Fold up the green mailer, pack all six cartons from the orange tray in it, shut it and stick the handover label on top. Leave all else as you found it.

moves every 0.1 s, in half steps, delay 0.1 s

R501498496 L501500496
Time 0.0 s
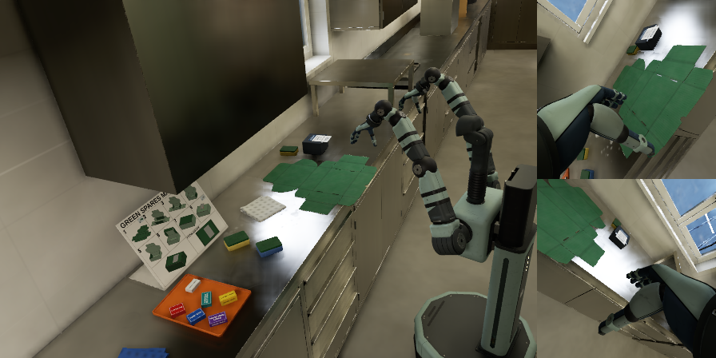C529 R643705744499600500424500565081t513490603i518589604m503589605r489590602e697710691 L577710680500600500576500435081t513510603i518411604m503411605r489410602e624716619

hold
R499500498 Le502494499
Le507488496
R501500496e506484492 Le508482492
Re507478488 Le509476489
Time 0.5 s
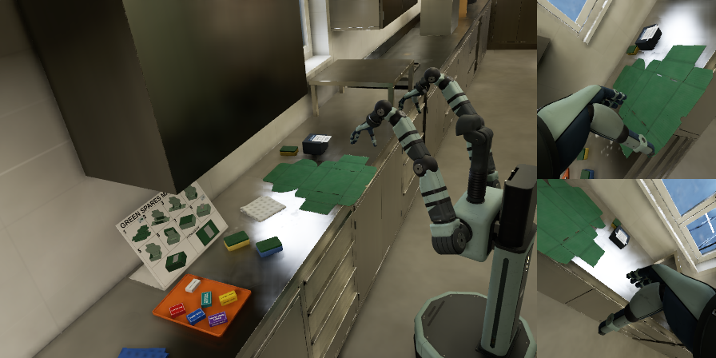C529 R643705744499600500424500565081t513490603i518589604m503589605r489590602e697709691 L577710680500600500576500435081t513510603i518411604m503411605r489410602e625715619

Re506474486 Le509472489
Re506470484 L499502496e509468487
Re503466482 L499502496e508464483
Re500464479 Le505460480
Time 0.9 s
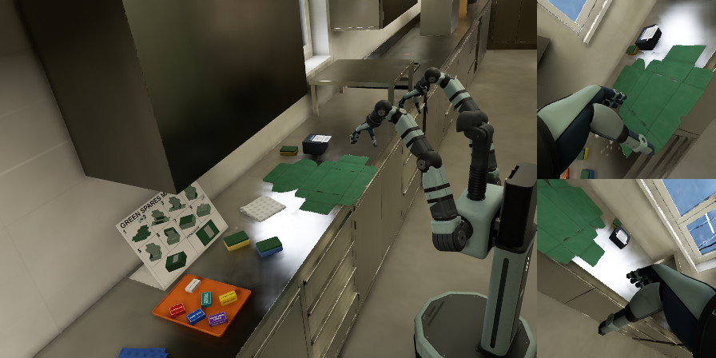C529 R643705744499600500424500565081t513490603i518589604m503589605r489590602e699703687 L577710680500600500576500435081t513510603i518411604m503411605r489410602e627708616

Re497462480 Le502456479
R501500496e489460482 L501500496e498454478
Re484458480 Le494452477
Re479456477 Le491452475
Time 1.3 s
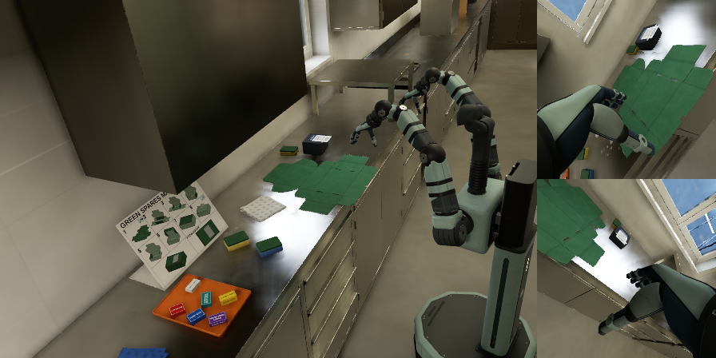C529 R643705744499600500424500565081t513490603i518589604m503589605r489590602e699695683 L577710680500600500576500435081t513510603i518411604m503411605r489410602e628699611

Re476456473 Le487452477
Re475458472 Le485454477
Re476458473 L501500496e484456480
Re475460476 Le483458482
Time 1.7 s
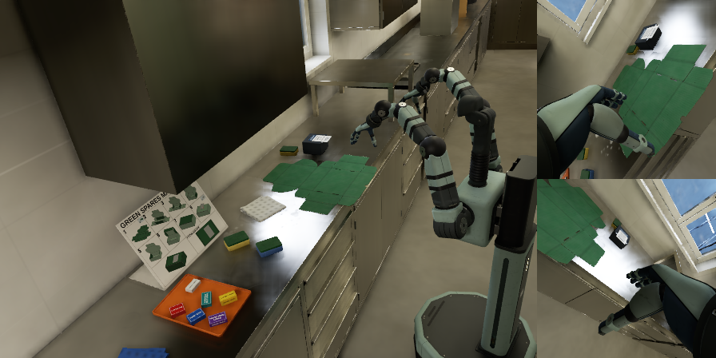C529 R643705744500600500424500565081t513490603i518589604m503589605r489590602e694685676 L577710680500600500576500435081t513510603i518411604m503411605r489410602e626688605

Re475462478 Le481458484
Re476462480 Le481460484
Re474464482 Le482460486
Re475464484 L501498498e480460489
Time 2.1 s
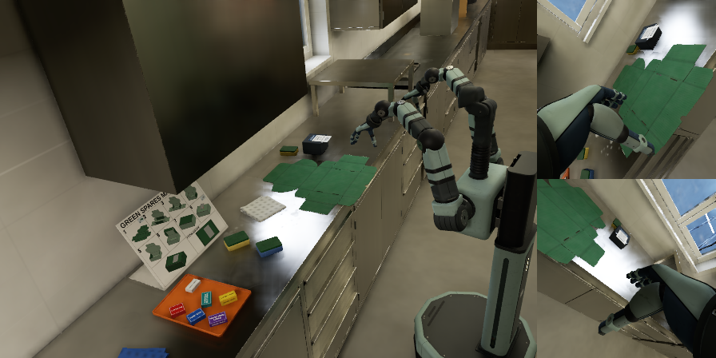C529 R643705744500600500424500565081t513490603i518589604m503589605r489590602e689676671 L577711680500600500576500435081t513510603i518411604m503411605r489410602e622678601

Re477464486 Le481462491
Re478466489 Le481462493
Re479466491 L501498496e481462493
R501498498e479466491 L501498496e482464495
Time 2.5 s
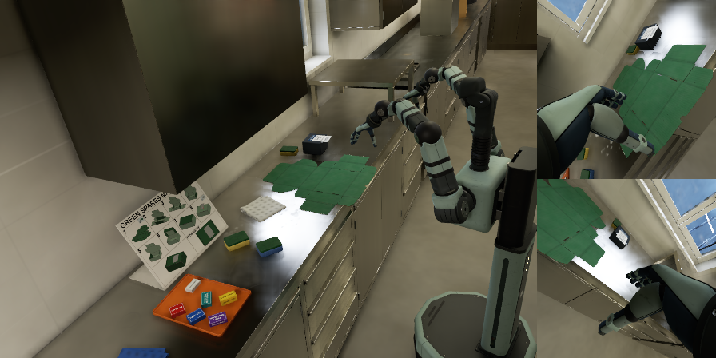C529 R643705744500600500424500565081t513490603i518589604m503589605r489590602e684668667 L577710680500600501576500435081t513510603i518411604m503411605r489410602e618670598

Re479466493 Le482464497
Re478466496 Le483464498
Re479466498 Le483464498
R501498498498500501500e483470498 Le484468500
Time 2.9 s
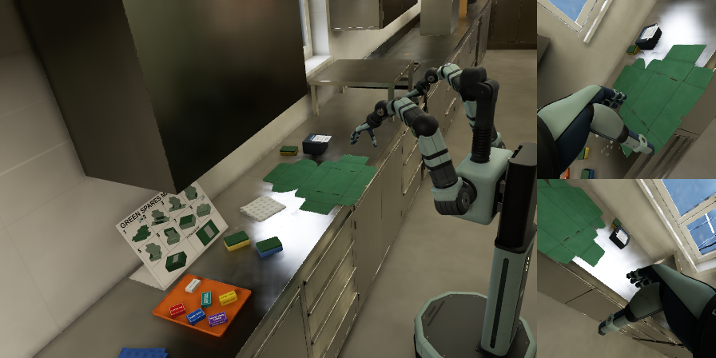C529 R643705744500600500424500565081t513490603i518589604m503589605r489590602e680661665 L577710680500600500576500435081t513510603i518411604m503411605r489410602e615661596

Re486476502 L501498498e488476501
Re490482501 Le490482503
Re492484500 Le492486502
L501496498
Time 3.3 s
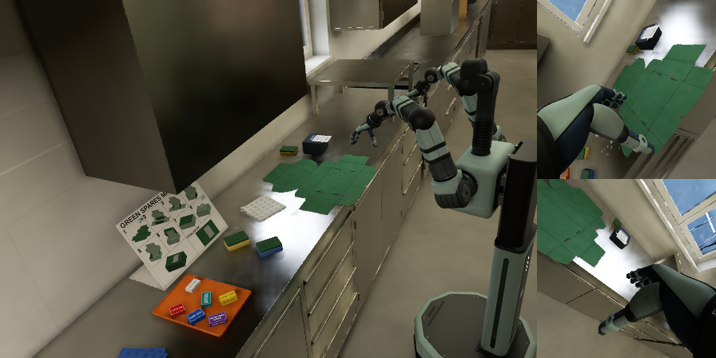C529 R643705744500600499424500565081t513490603i518589604m503589605r489590602e677655665 L577710680500600500576500435081t513510603i518411604m503411605r489410602e612655596

Re494492500 Le495492504
R501496498
hold
hold
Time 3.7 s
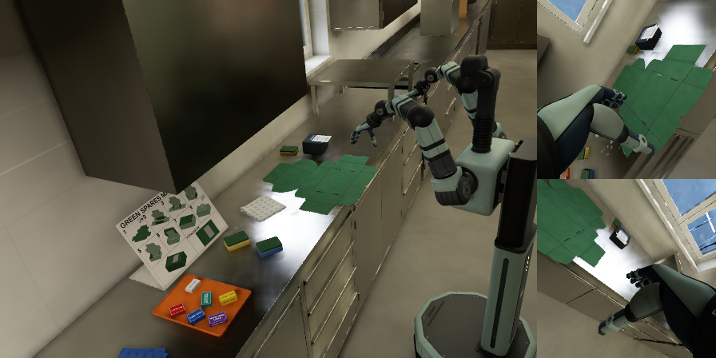C529 R643705744500600499424500565081t513490603i518589604m503589605r489590602e676653665 L577710680500600501576500435081t513510603i518411604m503411605r489410602e611653596

hold
R501498498
R499502498
R496508501500498500500
R491516505500496500500e503496512
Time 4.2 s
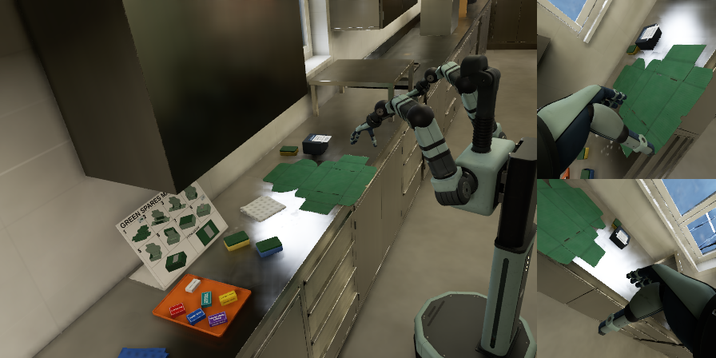C529 R642705744500600499424500565081t513490603i518589604m503589605r489590602e676653665 L577710680500600501576500435081t513510603i518411604m503411605r489410602e611653596

R485524506500492500500e509494518
R479532508500490500500e509496525
R473538507502488499500e510498530
R466544505502486499500e514500536
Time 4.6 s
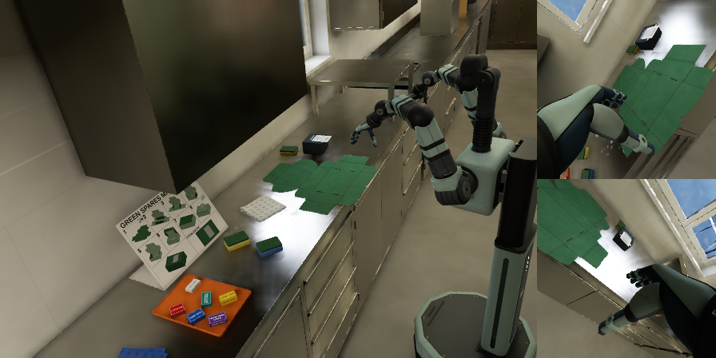C529 R639711746500600499421500561081t513490603i518589604m503589605r489590602e677652668 L577710680500600501576500435081t513510603i518411604m503411605r489410602e611653596

R463550502502484499500e517500539
R458552497502480501500e518502543
R454550490504478501500e521504546
R450546483506478500500e524504547
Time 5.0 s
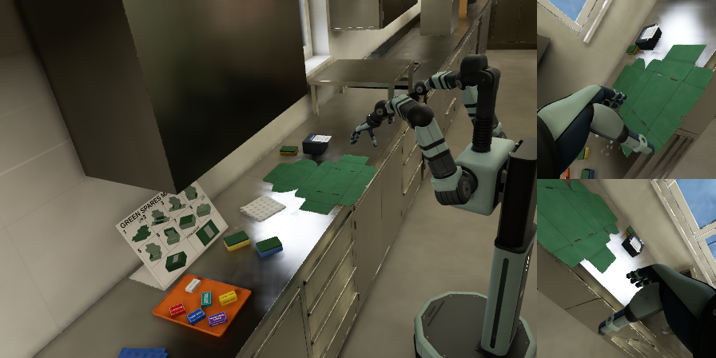C529 R630722747500600500413500550081t513490603i518589604m503589605r489590602e681652676 L577710680500600501576500435081t513510603i518411604m503411605r489410602e611653596

R447538475509476502500e525506547
R446532469509476504500e526508549
R449522464512476505500e528512550
R455512458511476503500e533514551
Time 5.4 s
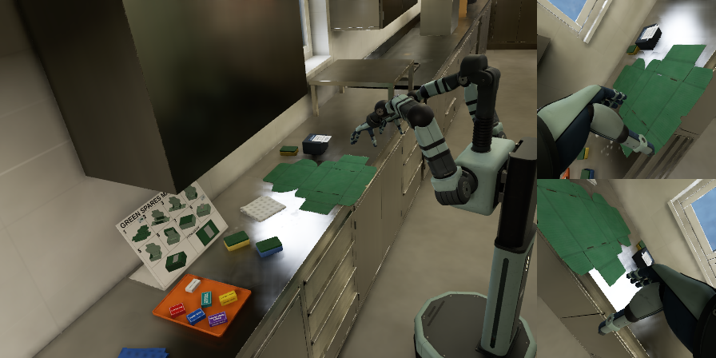C529 R618731743499600505406497534081t513490603i518589604m503589605r489590602e687653687 L577710680500600501576500435081t513510603i518411604m503411605r489410602e611653596

R466506453507480502500e537518552
R483504447500484500500e541522557
R501502444493488496500e545526558
R516496444490492494500e548530555
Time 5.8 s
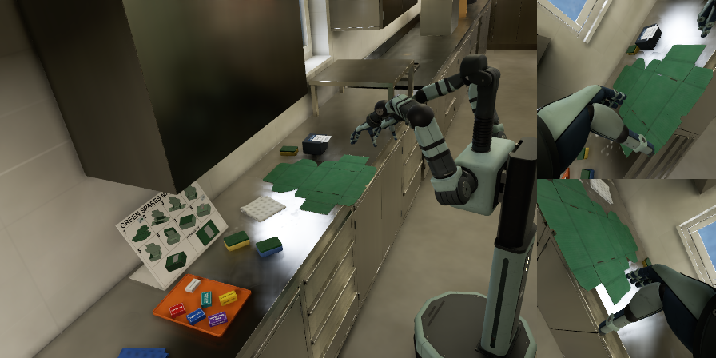C529 R611734733496599509402494519081t513490603i518589604m503589605r489590602e696657698 L577710680500600501576500435081t513510603i518411604m503411605r489410602e611653596

R524488446490492494500e549534551
R531480454493492496500e548534545
R535474463493494496500e544534540
R538470471495494497500e541536536
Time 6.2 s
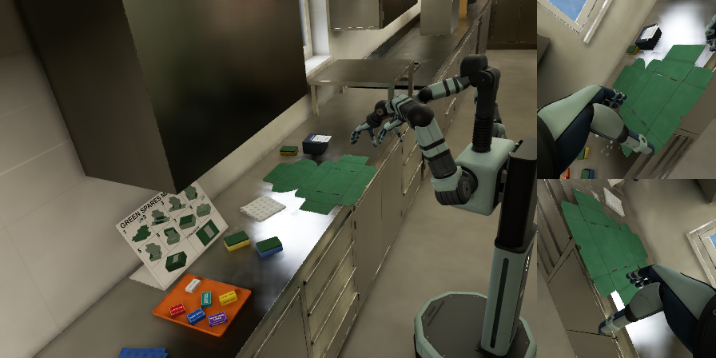C529 R615732722499600502401499512081t513490603i518589604m503589605r489590602e708663709 L577710680500600500576500435081t513510603i518411604m503411605r489410602e611653596

R539470477e537534529
R539472483500498500500e534530524
R534474488500498500500e528526519
R531478493e523524514
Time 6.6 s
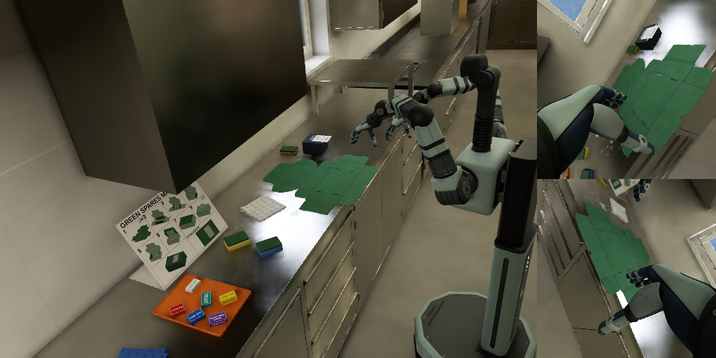C529 R624726717500600500400500510081t513490603i518589604m503589605r489590602e718671715 L577710680500600500576500435081t513510603i518411604m503411605r489410602e611653596

R528484494e517520510
R519488495e510512507
R512492497e504506505
hold
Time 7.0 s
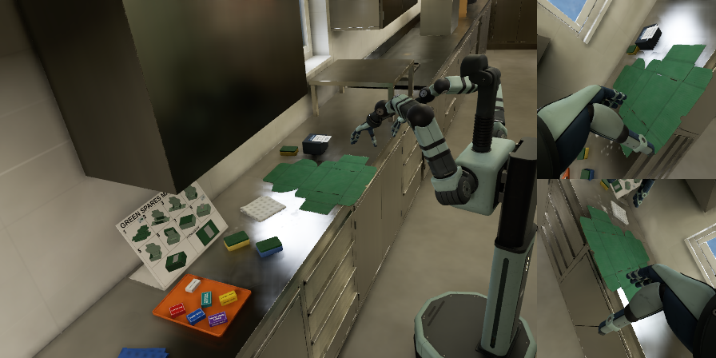C529 R630722716500600500400500509081t513490603i518589604m503589605r489590602e722675718 L577710680500600500576500435081t513510603i518411604m503411605r489410602e611653596

hold
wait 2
R501498496
R500496494
hold
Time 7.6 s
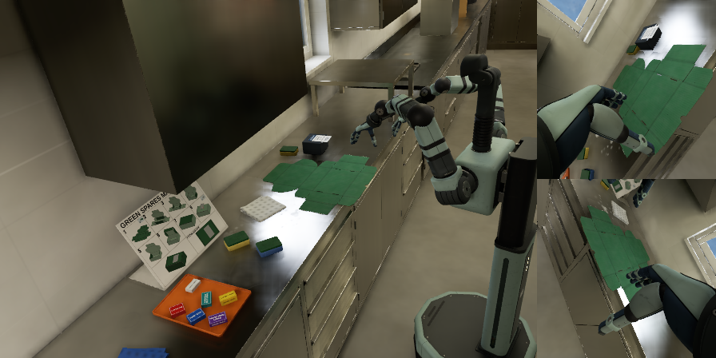C529 R630722716500600500400500509081t513490603i518589604m503589605r489590602e723676718 L577710680500600500576500435081t513510603i518411604m503411605r489410602e611653596

hold
hold
R501500496
hold
Re499494502 L501500496e495494504
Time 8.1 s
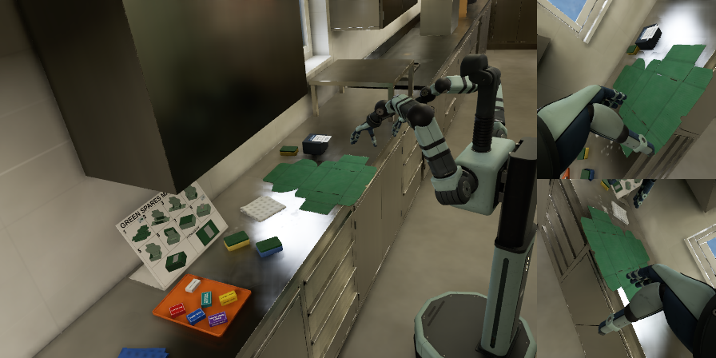C529 R630722716500600500400500509081t513490603i518589604m503589605r489590602e723675718 L577710680500600500576500435081t513510603i518411604m503411605r489410602e611653596

Re498490507 Le493486504
Re498486509 Le491482505
Re498484509 Le487480506
Re498480509 L501502498e488476508
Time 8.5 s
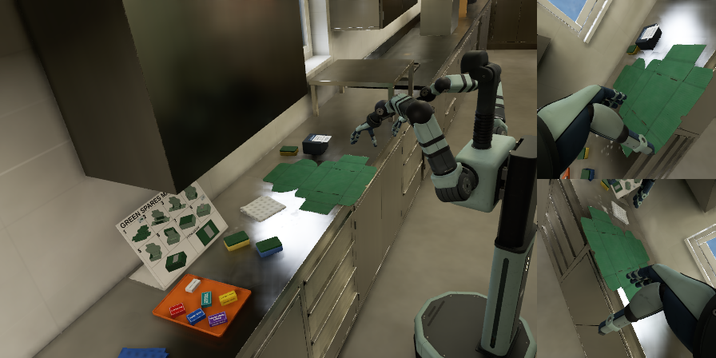C529 R630722716500600500400500509081t513490603i518589604m503589605r489590602e723673719 L577710680500600500576500435081t513510603i518411604m503411605r489410602e610650596

Re497478511 Le486472508
Re497478511 Le486470508
Re497476511 Le484470511
Re495476512 Le484470511
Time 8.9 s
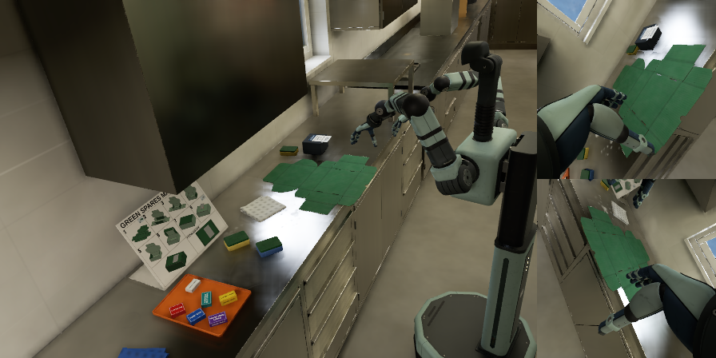C529 R630722716500600500400500509081t513490603i518589604m503589605r489590602e722669721 L577710680500600500576500435081t513510603i518411604m503411605r489410602e608644598

Re495474512 Le487470512
Re494474510 Le487470512
Re494476510 L501498496e487472512
Re494476510 Le485472514
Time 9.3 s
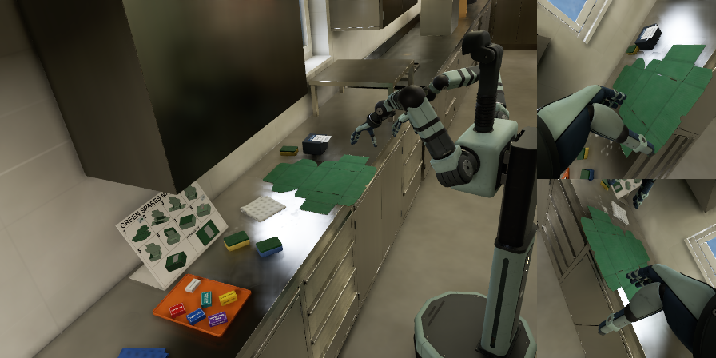C529 R630722716500600500400500509081t513490603i518589604m503589605r489590602e722663723 L577710680500600500576500435081t513510603i518411604m503411605r489410602e605637600

Re493476510 Le485474514
Re494476508 Le488476516
Re494480508 Le489480513
R499496498e496486507 Le491484511
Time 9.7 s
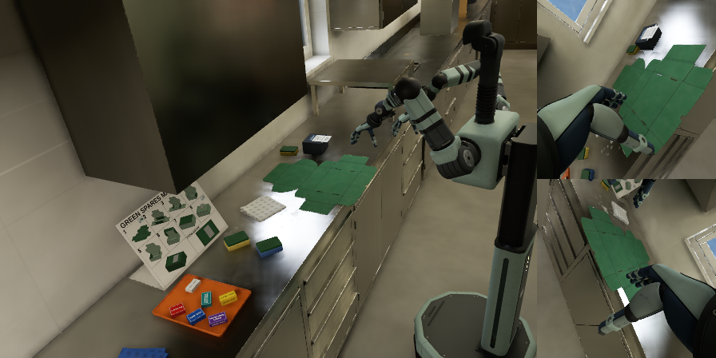C529 R630722716500600500400500509081t513490603i518589604m503589605r489590602e721658725 L577710680500600500576500436081t513510603i518411604m503411605r489410602e602631602

Re495490505 Le494488508
L501496496
R501498496e498494501 Le497496505
hold
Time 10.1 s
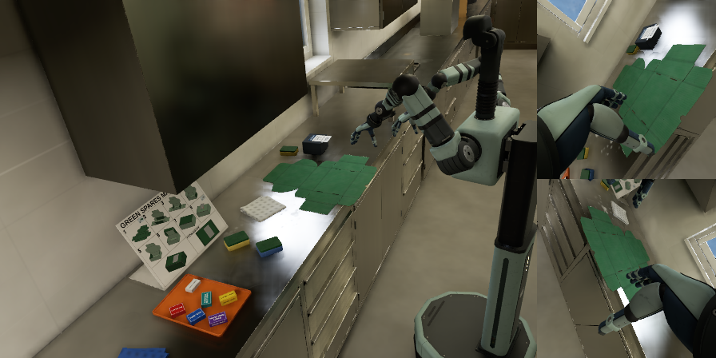C529 R630722716500600500400500509081t513490603i518589604m503589605r489590602e720655726 L577710680500600500576500436081t513510603i518411604m503411605r489410602e601627604

hold
hold
hold
hold
B505499498
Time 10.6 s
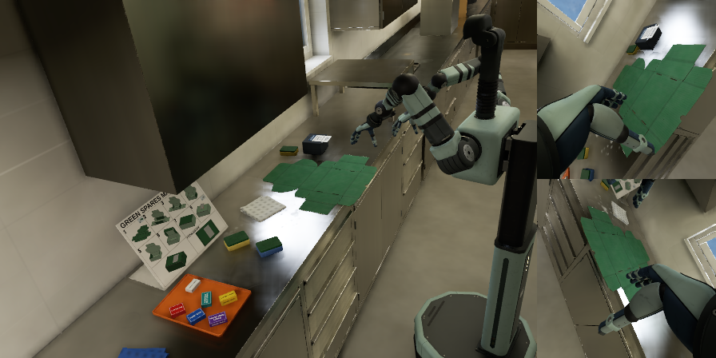C529 R630722716500600500400500509081t513490603i518589604m503589605r489590602e720655726 L577710680500600500576500436081t513510603i518411604m503411605r489410602e601627604

B514498493
B524497488
B533496483
B540495480
